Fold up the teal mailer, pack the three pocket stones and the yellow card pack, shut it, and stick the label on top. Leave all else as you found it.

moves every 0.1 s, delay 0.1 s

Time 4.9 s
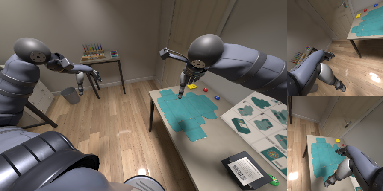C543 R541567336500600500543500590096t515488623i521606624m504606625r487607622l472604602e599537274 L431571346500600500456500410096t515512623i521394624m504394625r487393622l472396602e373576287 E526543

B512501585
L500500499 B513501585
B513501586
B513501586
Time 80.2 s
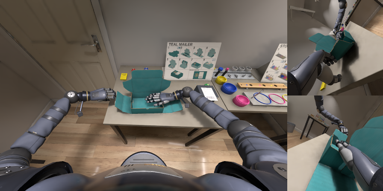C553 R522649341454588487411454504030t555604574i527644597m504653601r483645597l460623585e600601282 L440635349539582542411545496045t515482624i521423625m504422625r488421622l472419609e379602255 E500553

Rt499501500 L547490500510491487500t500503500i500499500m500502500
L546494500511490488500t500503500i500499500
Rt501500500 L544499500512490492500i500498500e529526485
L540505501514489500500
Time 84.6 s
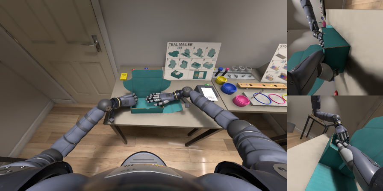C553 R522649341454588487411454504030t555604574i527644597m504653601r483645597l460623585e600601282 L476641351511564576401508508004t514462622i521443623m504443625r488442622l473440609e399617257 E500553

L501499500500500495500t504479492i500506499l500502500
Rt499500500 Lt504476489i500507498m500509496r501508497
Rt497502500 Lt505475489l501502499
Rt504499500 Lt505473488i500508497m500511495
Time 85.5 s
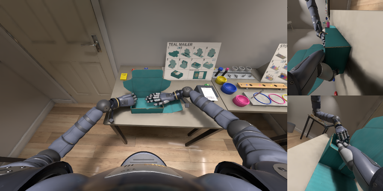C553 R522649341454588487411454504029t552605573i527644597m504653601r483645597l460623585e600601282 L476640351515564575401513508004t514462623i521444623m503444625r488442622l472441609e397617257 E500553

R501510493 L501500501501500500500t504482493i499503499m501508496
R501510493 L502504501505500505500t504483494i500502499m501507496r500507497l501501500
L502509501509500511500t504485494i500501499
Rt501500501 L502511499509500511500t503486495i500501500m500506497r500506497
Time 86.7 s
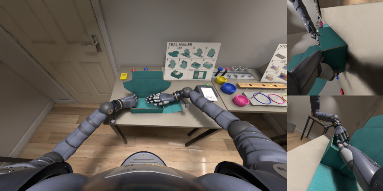C553 R522649340454588486411454504028t549606574i527644597m504653601r483645597l460623585e600601282 L476640352506555583400498508005t517464624i521443624m504444625r488445622l473442609e400619255 E500553

Rt501499501
Rt502498501 Lt499489496i500502499m500504498r500502499
Rt502498501 L500511499503501502500t500496499i500501500m500501500r500501500e502503493
R500508499t503498501 L500507500498501502500t500501500i500499500m500499500r500499500l500499500e503502499
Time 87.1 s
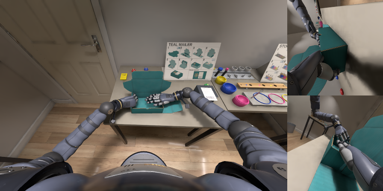C552 R522649340454588487411454504028t550606574i527644597m504653601r483645597l460623585e600601282 L476640352506555583400498508005t517464624i521443624m504444626r488445622l473442609e400619255 E500553

R500498498t502499500 L501502501495501502500t500502500i500498500m500498500r500498500l500498500
R501485498t501500500e510492498 L500497501493500502500t501503500i500497500m500497500r500496500l500496500
R504471499503501503500e516488496 L500485501496500501500t501504500i500496500m500495500r500495500l500495500
R509462500506502504500t501500500 L501473500499500500500t500507500i500492501m500490500r500492500l500492500
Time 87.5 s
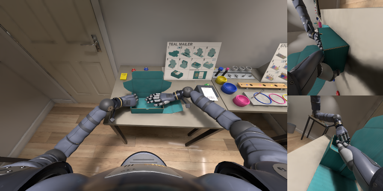C553 R522646339454588486411454504029t552604574i527644597m504653601r483645597l460623585e602599280 L476640351504564577400496509010t517466624i521441624m504442626r487443622l473440609e401619257 E500553

R517463501506502504500t503499500 L507467499495499500500t499506501i500494501r500491500l500492500
R523468504506502504500 L515465499488497501500t498504501m500495500
R529473508506502505500 L527476499484496502500t498502500
R531478508506502504500 L537491497484496502500i500499500
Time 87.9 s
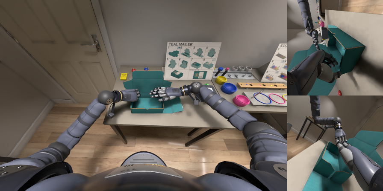C553 R527632340450586494413450503029t554604574i527644597m504653601r483645597l460623585e610594277 L478629351504569573400497508024t517472624i521434625m504433626r487434622l473432609e404617267 E500553

R521487506504502502500 L528499497490497501500
R507495501 L511500498496499500500
hold
hold
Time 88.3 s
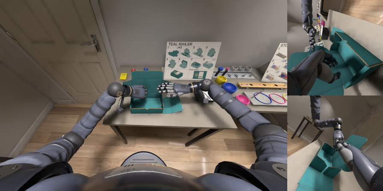C553 R536624343446584502416446502030t555604574i527644597m504653601r483645597l460623585e613591273 L489625349499581559400495504026t515474624i521433625m504433626r487432622l473431609e414617276 E500553

hold
hold
R501501500 L501500499
hold
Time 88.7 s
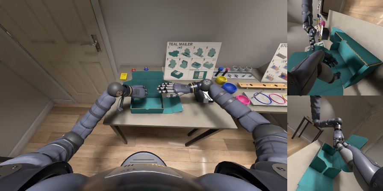C553 R536624342446584501416446502030t555604574i527644597m504653601r483645597l460623585e614591273 L489625349499581559400496504026t515474624i521433625m504433626r487432622l473431609e414617276 E500553

R500500500 L500500499
hold
hold
Rt503499501i500499502m501500501
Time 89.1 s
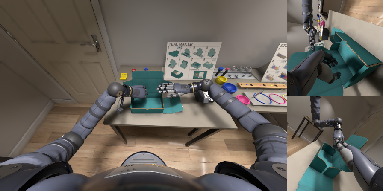C553 R537624343446584501416446502030t555604574i527644597m504653601r483645597l460623585e614591273 L489625349499581559400496504026t515474624i521433625m504433626r487432622l473431609e414618276 E500553

Rt518484510i498491509m500495506r500498502
Rt522456528i497483516m500482515r501490510l502498503
Rt503427543i495469522m500467520r503478518l505494508
Rt462410541i497478514m500465516r504472519l508487513
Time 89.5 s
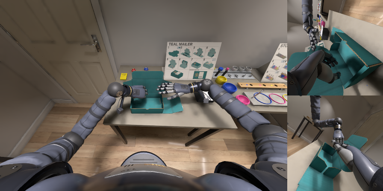C553 R537624343446584501416446502037t571589584i525633608m504647609r483642600l461622586e614591273 L489625349499581559400496504026t515474624i521433625m504433626r487432622l473431609e414618276 E500553

Rt442424523i498482509m500471509r503480512l509486512
Rt456456506m500485503r502484507l506491507
Rt480479497m500493501r501490504l503496503
Rt490492497r501493502l501497502
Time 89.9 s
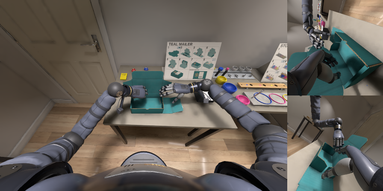C553 R537624343446584501416446502096t525495625i521606624m504608625r487614619l470608599e614591273 L489625349499581559400496504026t515474624i521433625m504433626r487432622l473431609e414618276 E500553

R505499500t493508500i500493501m500491500r500489501l502492505 L506502500498500500500
R514498501t495516501i500488501m500488500r500487500l502489506 L519507501492500500500
R522497502t498516501i500489500m500488500r500488500 L525514502488500500500e526500512
R525497503500501501500t500513500i500493499m500488500r500489500l500494503 L519523502487500499500e522501507
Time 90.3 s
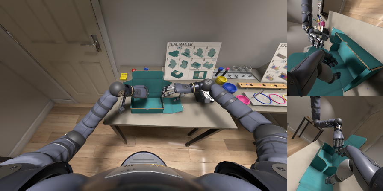C553 R539624343446584501416446502086t515498624i521598627m504599625r487600622l472600604e615591273 L493627349499584555400496504026t515474624i521433625m504433626r487432622l473431609e418617278 E500553

R525497503t500511500i500492499m500488500r500488500l500494503 L510531501489500499500e512503500
R523496501t500506500i500488500m500488500r500488500l500489503 L502534500494500500500e505505495
R523496502t500501500i500499500m499500500r500495500l501492502 L499531500498500500500
R524497503500501500500t500506500i500499500m499500500r500497500l500493500 L499522500
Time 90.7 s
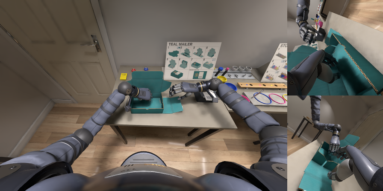C553 R550623344445584502416445503058t515512624i521586625m504584625r487585622l472590609e617589271 L498639349500591541400497505026t515474624i521433625m504433626r487432622l473431609e424619279 E500553

R524502503t500501500i500497500m500497500r500498500l500499500e504493499 L500513500
R522508502t500502500i500495500r500497500l500497500 L500509500500500500500
R517513502i500495500m500495500 L499509500
R509519502499501500500t500505500i500498500m500499500 L498509500
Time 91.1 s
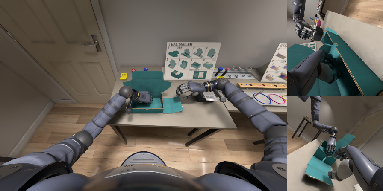C553 R560624345445584503416445503053t515514624i521582625m504582625r488581622l472584609e618587271 L499645349501591541400498505025t515474624i521435624m504433626r487432622l473431609e424620277 E500553

R503524502t499500500i500498500m500499500 Li501496502
R499526501t500499500
R496525501 Li501495502
R495524501500501500500 Li501494502
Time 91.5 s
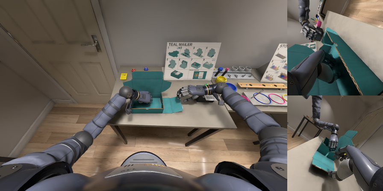C553 R562633345445583502417445504049t515515624i521580626m504580625r488580622l473582609e616590271 L499645349501591542400499505024t515474624i520436624m504433626r487432622l473431609e424620277 E500553

R496520501 Li501493502
R498511501 Li502493502
Li502492502
R500500502500500499500
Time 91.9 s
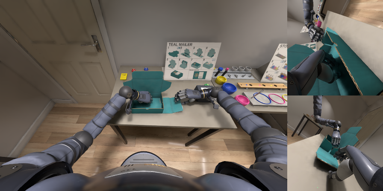C553 R561640345445583503417445505050t515514624i521579626m504580625r488580622l473582609e613594272 L499645349501591542400499505024t515474624i520436625m504433626r487432622l473431609e424620277 E500553

Li502491502
hold
Li502491502
Li502490502
R500500502
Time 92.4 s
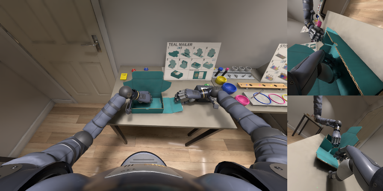C553 R561640346446584503416445505050t515514624i521579626m504580625r488580622l473582609e613594272 L499645349501591542400499505025t515474624i521434625m504433626r487432622l473431609e424620277 E500553

hold
Li502489503
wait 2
Li502488502
R500501502
Re494510498
Re490516496 Li502487502
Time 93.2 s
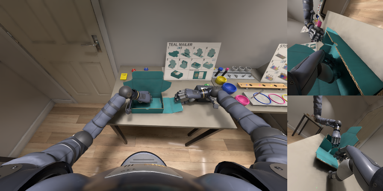C553 R561640346446584503416446505050t515514624i521579626m504580625r488580622l473582609e613594272 L499645349501591542400499505025t515474624i521434625m504433626r487432622l473431609e424620277 E500553

Re489516496
Re489514497
Re491512498
Li502487502
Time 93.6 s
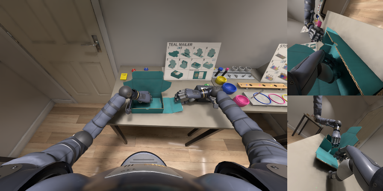C553 R561640346446584503416445505050t515514624i521579626m504580625r488580622l473582609e609600271 L499645349501591542400499505025t515474624i521434625m504433626r487432622l473431609e424620277 E500553

Li502486502
hold
hold
R483503502
R466506502 Li503486501
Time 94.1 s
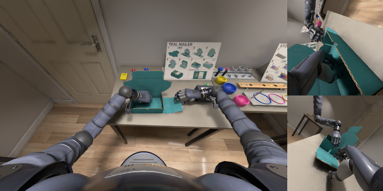C553 R561640346446584503416445505050t515514624i521579626m504580625r488580622l473582609e608601270 L499644349501591542400499505025t515474624i521434625m504433626r487432622l473431609e424620277 E500553

R460505501500500501500 Li503485501
R465500501500500503500
R477490501500500504500 Li502486502
R487480501500501505500
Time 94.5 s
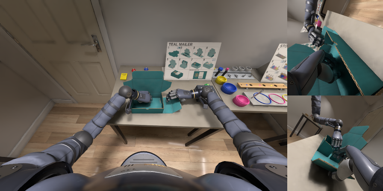C553 R546641346444583503417444505051t515514624i521579626m504580625r488580622l473582609e603605270 L498644349501591542400499505026t515474624i521433624m504433626r487432622l473431609e424620277 E500553

R489473501500501505500t500503500 Li502486503
R484472501500500505500t500506500
R479475501e501497503
R476480501t501507500
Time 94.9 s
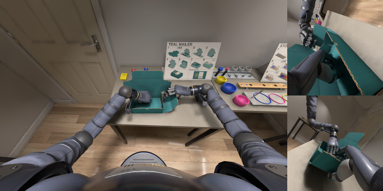C553 R539629346439579504421439505054t515511624i521579626m504580625r488580622l473582609e603606270 L498644350501591542400499505026t515474624i521433625m504433626r487432622l473431609e424620277 E500553

R475485502t501507500
R478489502500501501500
R497492500501501501500 Li502485502
R517493499502501500500
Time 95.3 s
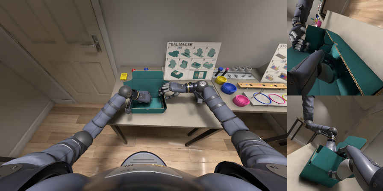C553 R529623346438579504422438506049t515516625i521579626m504580625r488580622l473582609e602605272 L498644349501591542400499505026t515474624i521433625m504433626r487432622l473431609e424620277 E500553

R527493499502501500500
R528493499501502500500
R528495501502502499500t500500499
R528497503503502497500t500498500
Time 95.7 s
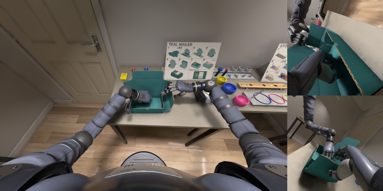C553 R540619345439579508421438506047t515517625i521579626m504580625r488580622l473582609e607603269 L498644349501591542400499505026t515474624i521433625m504433626r487432622l473431609e424620277 E500553

R528499504503502496500
R530500504504502496500t500497500e513488494
R538504505505501493500 Li501485503
R546509506506501490500t500501500r500499500l500499500
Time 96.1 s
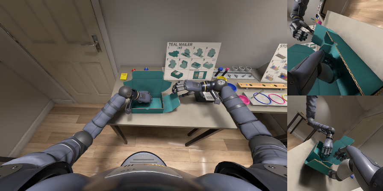C553 R553619346444582515418443504050t515515624i521579626m504580625r488580622l473582609e612599266 L498645349501591542400499505026t515474624i521433625m504433626r487432622l473431609e424620277 E500553

R546517508507502488500t500501500i500499500m500499500
R539527508508502488500
R518539506510503492500
R497542504512505496500r500498500l500498500 Li502484501
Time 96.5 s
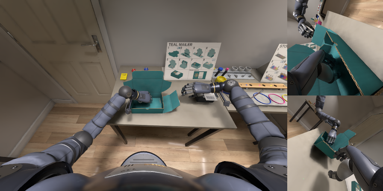C553 R571627349458587526410457501048t515515624i521579626m504579625r488579622l473581609e616595264 L498644349501591542400499505025t515474624i520434626m504433626r487432622l473431609e424620277 E500553

R476519503512507503500t500505500i500497500m500499500
R463491503512509509500t500502500i500498500m500498500r500498500l500498500e494515479 Li503484501
R456483501511509512500t500506500i500497500
R455489499510509513500t500499500i500499500 Li503484502
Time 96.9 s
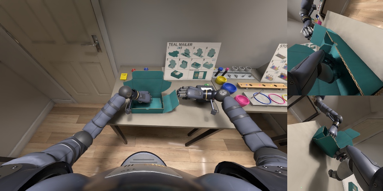C553 R559631351457578545413451503044t515518624i521577626m504577625r488577622l473579609e613602256 L498645349501591542400499505026t515474624i521433625m504433626r487432622l473431609e424620277 E500553

R455494499510510513500m500499500
R456497500511510511500
R459503500513511504500i500501500
R463509500514511497500e477519483
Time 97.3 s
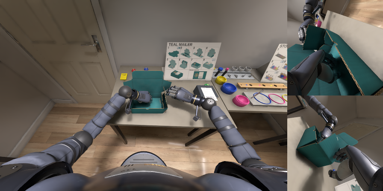C553 R542628351453564561422437505043t515518624i521575625m504576625r488577622l472579609e604613247 L498645349501591542400499505026t515474624i521433625m504433626r487432622l473431609e424620277 E500553

R469512500512508491500i500502500
R475513500509504487500r500499500l500499500
R480513501505499484500t500501500 Li502484502
R486512502502496482500r500497500l500497500
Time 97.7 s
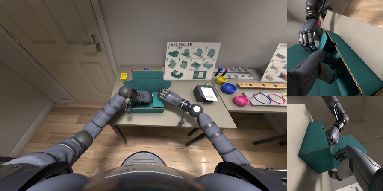C553 R528631351469556577415447504044t515517624i520577625m504576625r488577622l472579609e597618243 L498644350501591542400499505026t515474624i521433625m504433626r487432622l473431609e424620277 E500553

R493512503501495481500t500505500i501497500m500498500r500494500l500495500
R496513503500495481500t500507499i501496499l500495500
R498511503500495481500t500507499i501495499
R499510503500495481500t501507499i500495500m500498500r500498500l500497500
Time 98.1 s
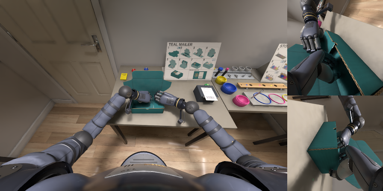C553 R525636351480561576404472497039t514521624i521575625m504574625r488571622l472574609e601614251 L498644350501591542400499505026t515474624i521433625m504433626r487432622l473431609e424620277 E500553

R501509503500495481500t502508499m500497499
R501508502501496481500t502508499i500496500r500498500
R501507502501497481500t502509498i500495499m500497499r500498500l500498500
R502507501501499483500t502509498i500495499m500497500r500498500l500498500
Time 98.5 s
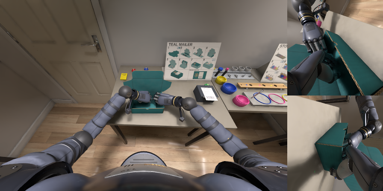C553 R526639352493564577400500491031t515525623i520571625m504572624r488569622l472571609e601613256 L498644350501591542400499505026t515474624i521433625m504433626r487432622l473431609e424620277 E500553

R504506500t502510498i500495499m500497500r500498500l500498500
R505503500499500500500t502510499i500495500m500497500r500498500l500498500e501500496
R506502500499499506500t502510498i500494499m500497499r500498500l500498500
R505502501499499508500t502510498i500492499m500496500r500497500l500497500
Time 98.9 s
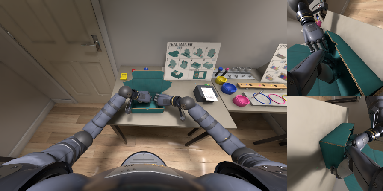C553 R528640351498564577401509490022t515531623i520568625m504568624r488567622l472569609e600614258 L498645349501591542400499505026t515474624i521432625m504433626r487432622l473431609e424620277 E500553

R504502501498500510500t502510498i500489498m500496500r500497500l500497500 Li502485502
R504501501498500511500t502510497i500488497m500496500
R504500501499500512500t502512496i500486496m500496499r500497500l500497500
R503500501499500512500t503514496i500486496m500496499r500497500
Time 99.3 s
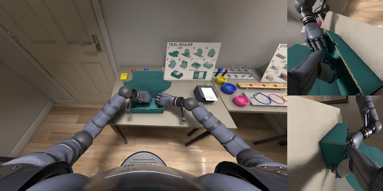C553 R528640351488564576401495489017t515534622i520567625m504564624r488564622l472566609e603612256 L498645349501591542400499505026t515474624i521433625m504433626r487432622l473431609e424620277 E500553

R503500501t503514496i500486496m500495499
Rt504515495i500485496m500495498l501499500
R501500501500500501500t504517494i499484495m500494498r500499500l501498500
Rt504518494i499483495m500493498
